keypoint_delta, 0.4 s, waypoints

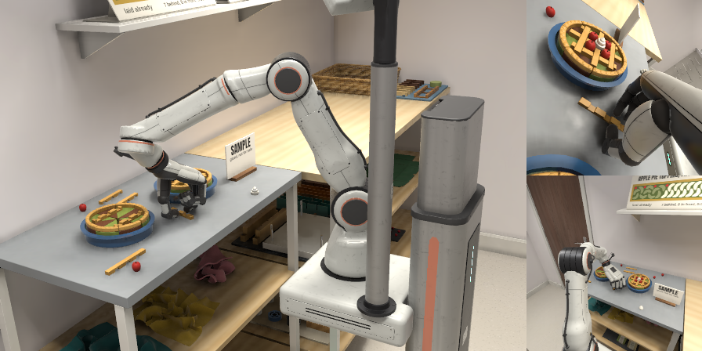R -251 706 1571, 1 100 -1, 69 0 72, 8, tips 24 45 154, 25 87 156, 9 62 105, -14 57 94, -31 55 84. Base. Camera 1564, -1 35 94, 100 4 0

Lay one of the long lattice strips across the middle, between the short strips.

R500497500505501506494501494t500506500i501493500m500500500l500500500 B500500500
